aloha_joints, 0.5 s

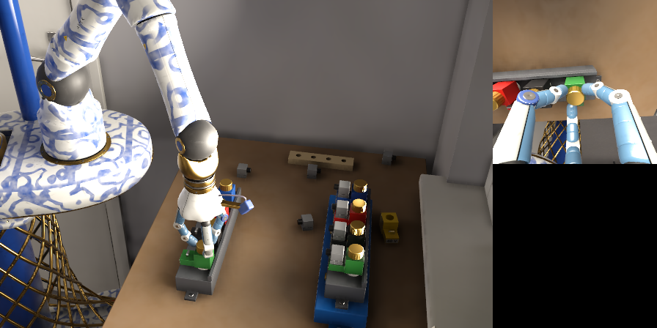R joints 35 31 -16 117 16 34 80, 331 -305 917, 1 0 -100, -80 -61 -1, 28, tips 0 -21 146, 20 9 146, -22 7 147. Torso joints 587. Base. Camera 301 -1218 1758, 10 81 -58, 99 -13 0
[0.609, 0.542, -0.287, 2.039, 0.276, 0.595, 1.403, 0.20, 0.000, -0.021, 0.146, 0.020, 0.009, 0.146, -0.022, 0.007, 0.147, 0.587, 0.000, 0.000, 0.000]

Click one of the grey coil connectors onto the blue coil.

[0.598, 0.515, -0.301, 2.038, 0.264, 0.624, 1.414, 0.28, 0.000, -0.028, 0.146, 0.024, 0.013, 0.146, -0.025, 0.013, 0.147, 0.587, 0.000, 0.000, 0.000]
